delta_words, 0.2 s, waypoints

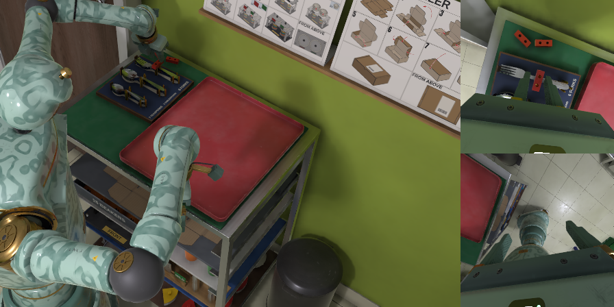R -49 1074 770, 0 100 0, 17 0 -98, 110. L -164 1267 1526, 17 93 32, 88 0 -48, 28. Base. Camera 2225, 5 75 66, 100 -7 0

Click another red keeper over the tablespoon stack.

R right 0 L left 1 up 10 away 38 tipnear 2 ccw 18 tipleft 1 B500500500
